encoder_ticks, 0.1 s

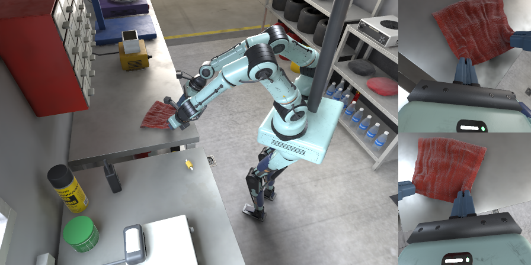R joints -68 66 -40 78 39 22 156, 449 275 30, 45 38 -81, 65 -76 0, 3. L joints 49 14 13 113 38 21 90, 396 407 28, 56 -13 -82, -23 -97 0, 3. Torso joints 332. Camera -149 1052 844, 37 -59 -72, -85 -53 0
1276,2796,1593,2937,2487,2301,3823,3,2601,2202,2195,3337,2485,2282,3071,3,332

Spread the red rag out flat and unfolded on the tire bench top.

1293,2816,1555,2824,2477,2371,3860,4,2547,2199,2159,3249,2421,2343,3167,0,332
